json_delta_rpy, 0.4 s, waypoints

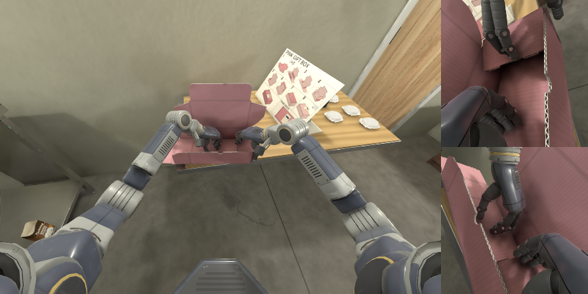R 555 -108 843, 10 7 -99, 74 67 13, 87, tips 15 -5 124, 21 97 125, 4 97 126, -12 95 122, -28 99 105. L 602 36 791, 1 -1 -100, -50 87 -1, 30, tips 15 -22 125, 21 -68 126, 4 -67 126, -12 -68 122, -28 -70 109. Base. Head 0 49. Camera 111 0 1365, 66 0 -75, 0 -100 0

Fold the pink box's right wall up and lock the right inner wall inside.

{"right": {"position": {"x": -6.0, "y": -6.8, "z": -9.4}, "rotation": {"roll": -0.6, "pitch": 1.6, "yaw": 6.1}, "grip": 0.80, "thumb": {"thumb_x": 0.0, "thumb_y": 10.0, "thumb_z": 1.0}, "index": {"index_x": 0.0, "index_y": -5.0, "index_z": 1.0}, "middle": {"middle_x": -0.1, "middle_y": -2.7, "middle_z": -0.3}, "ring": {"ring_x": -0.7, "ring_y": -0.7, "ring_z": 0.1}, "little": {"little_x": 0.0, "little_y": -2.0, "little_z": 1.0}}, "left": {"position": {"x": -4.2, "y": 5.0, "z": -13.6}, "rotation": {"roll": 0.5, "pitch": 0.5, "yaw": 0.5}, "grip": 0.31, "thumb": {"thumb_x": -0.8, "thumb_y": -0.8, "thumb_z": -0.3}, "index": {"index_x": 0.1, "index_y": 0.6, "index_z": -0.1}, "middle": {"middle_x": 0.0, "middle_y": 0.1, "middle_z": 0.0}, "ring": {"ring_x": 0.0, "ring_y": -0.3, "ring_z": 0.0}, "little": {"little_x": -0.1, "little_y": 0.2, "little_z": 0.0}}}
